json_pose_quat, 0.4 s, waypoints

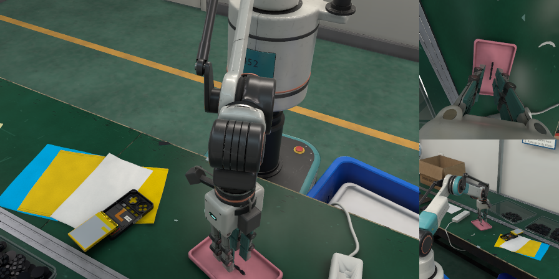R 835 236 57, 1 0 -100, -90 43 -1, 26. Camera 1247 404 711, -67 -34 -66, -45 89 -1
{"arm": {"position": [0.835, 0.236, 0.057], "rotation": [0.006, -0.533, 0.846, -0.001], "gripper": 0.026}}

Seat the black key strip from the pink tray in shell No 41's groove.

{"arm": {"position": [0.833, 0.242, 0.045], "rotation": [0.000, -0.571, 0.821, -0.002]}}
